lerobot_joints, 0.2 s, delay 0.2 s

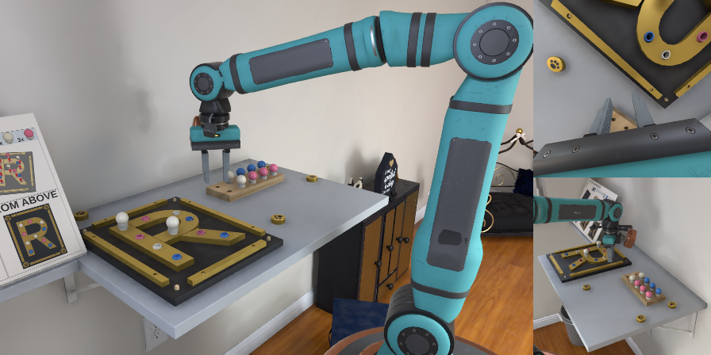R joints -10 -9 114 1 75 54, 549 87 92, 0 1 -100, 71 71 1, 34. Camera -68 849 437, 50 -80 -33, -85 -53 1
{"j1.pos": -9.8, "j2.pos": -8.9, "j3.pos": 113.8, "j4.pos": 0.8, "j5.pos": 75.0, "j6.pos": 54.5, "grip.pos": 31}

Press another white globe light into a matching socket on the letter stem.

{"j1.pos": 4.2, "j2.pos": -7.6, "j3.pos": 112.8, "j4.pos": 0.1, "j5.pos": 74.8, "j6.pos": 40.7, "grip.pos": 31}
